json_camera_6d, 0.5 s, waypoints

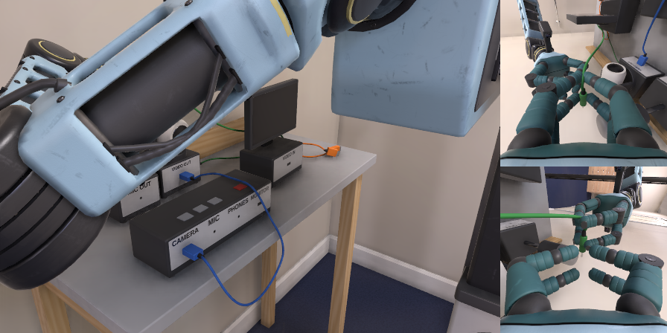R -179 -163 746, -61 59 -52, -13 -73 -67, 11, tips 19 -13 109, 19 14 109, -19 14 109, -19 -14 109. L -172 -138 715, 39 -10 92, -18 97 18, 0, tips 18 5 132, 19 -7 132, -19 -12 131, -19 11 131. Base. Camera 417, 0 -92 -40
{"right": {"position": [-0.179, -0.163, 0.746], "rotation": [0.782, 0.344, -0.521, -0.130, -0.727, -0.674], "gripper": 0.011, "thumb": [0.019, -0.013, 0.109], "index": [0.019, 0.014, 0.109], "middle": [-0.019, 0.014, 0.109], "ring": [-0.019, -0.014, 0.109]}, "left": {"position": [-0.172, -0.138, 0.715], "rotation": [0.904, 0.233, -0.359, -0.180, 0.968, 0.177], "gripper": 0.000, "thumb": [0.018, 0.005, 0.132], "index": [0.019, -0.007, 0.132], "middle": [-0.019, -0.012, 0.131], "ring": [-0.019, 0.011, 0.131]}, "base": [0.000, 0.000, 0.000]}

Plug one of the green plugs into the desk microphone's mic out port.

{"right": {"position": [-0.236, -0.158, 0.738], "rotation": [0.733, 0.680, -0.011, 0.085, -0.108, -0.991], "gripper": 0.002, "thumb": [0.019, -0.009, 0.109], "index": [0.019, 0.010, 0.109], "middle": [-0.019, 0.009, 0.109], "ring": [-0.019, -0.010, 0.109]}, "left": {"position": [-0.169, -0.033, 0.738], "rotation": [0.852, 0.391, -0.347, -0.504, 0.793, -0.343], "gripper": 0.000, "thumb": [0.018, -0.009, 0.125], "index": [0.019, 0.013, 0.122], "middle": [-0.019, 0.006, 0.123], "ring": [-0.019, -0.006, 0.123]}, "base": [0.000, 0.000, 0.000]}
